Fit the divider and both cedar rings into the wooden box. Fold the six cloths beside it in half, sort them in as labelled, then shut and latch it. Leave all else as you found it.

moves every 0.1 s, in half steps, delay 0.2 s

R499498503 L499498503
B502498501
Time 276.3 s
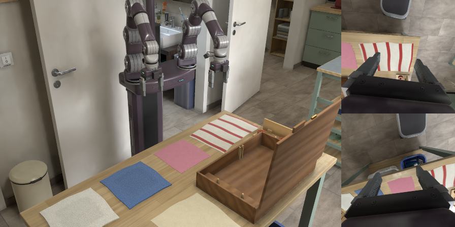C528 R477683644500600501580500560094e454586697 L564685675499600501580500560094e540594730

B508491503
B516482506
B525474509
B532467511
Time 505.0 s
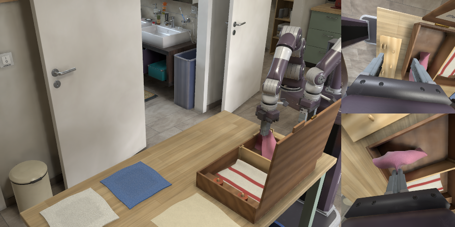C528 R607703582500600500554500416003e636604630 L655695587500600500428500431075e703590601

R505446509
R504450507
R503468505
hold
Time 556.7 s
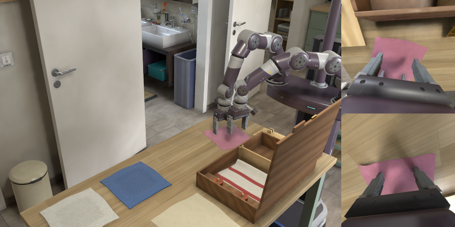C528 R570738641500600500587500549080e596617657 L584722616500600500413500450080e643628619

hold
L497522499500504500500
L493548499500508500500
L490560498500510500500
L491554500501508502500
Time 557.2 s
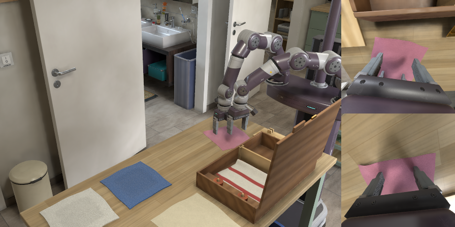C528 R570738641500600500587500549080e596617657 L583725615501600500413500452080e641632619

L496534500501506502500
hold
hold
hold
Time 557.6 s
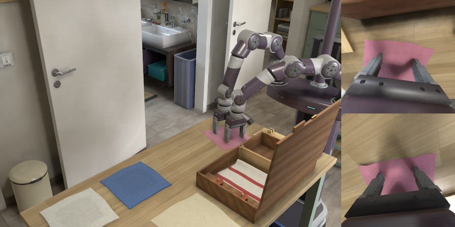C528 R570738641500600500587500549080e596617657 L581734615501600500410501456080e639638619

hold
L502500499
L502504499
L503506501
L503506501
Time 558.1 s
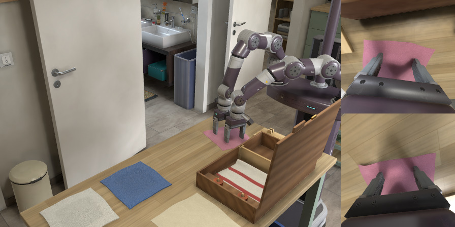C528 R570738641500600500587500549080e596617657 L581735615500600500410500456080e639639618

L503506501
L502506499
L502506499
L503506501
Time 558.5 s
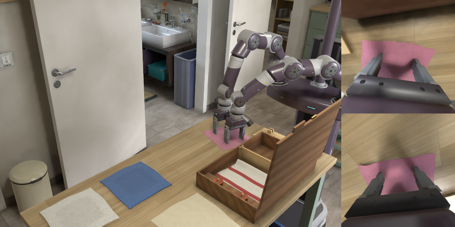C528 R570738641500600500587500549080e596617657 L581736615500600500410500456080e638640618

L503504501
L503504501
R503498501500500500500 L503498501
hold
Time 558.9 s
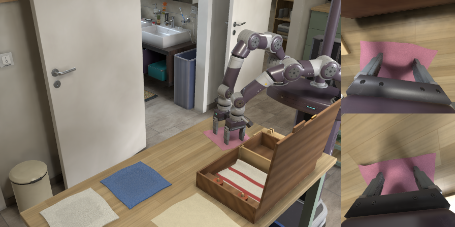C528 R570738641500600500587500549080e596617657 L581737615500600500410500456080e638641618

R502498499
hold
hold
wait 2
R502500499 L504502498
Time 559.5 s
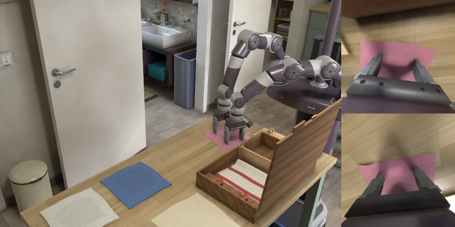C528 R570738641500600501587499549080e596617657 L581737615500600500410500456080e638640619

R502502499
hold
R502502499 L502504499
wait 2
R503504501
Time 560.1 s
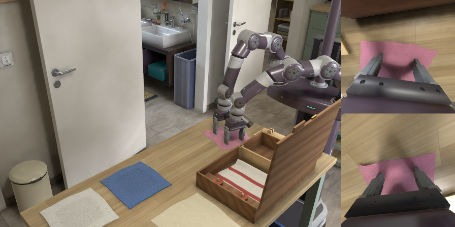C528 R570738641500600501587499549080e595618657 L581737615500600500410501456080e638641618

R503504501500500500490 L502506499498500501490
hold
R502502499 L502504499
L502504499501500502500
R502504499498500501490 L502504499501500502490
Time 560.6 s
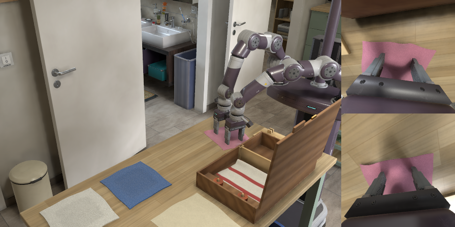C528 R570738641500600501587499549070e595618657 L581737615501600500410500456070e638641619

L502504499501500502490
hold
R503502501
R503502501500500500492 L502506499498500501492
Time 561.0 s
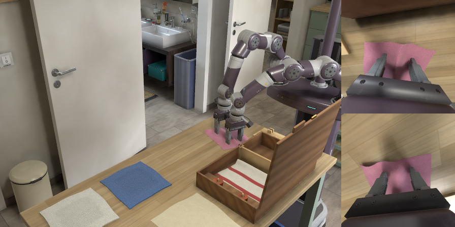C528 R570738641500600500587499549060e595618657 L581737615500600500410501456060e638641618

hold
R502504499 L502504499
hold
R502504499500500500490 L502504499501500502490
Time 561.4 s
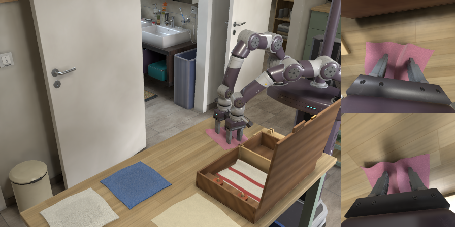C528 R570738641501600501587499549052e595618657 L581737615501600500410500456053e638641619

R502502499498500501490
hold
R503504501
R503504501500500500492 L502506499498500501492
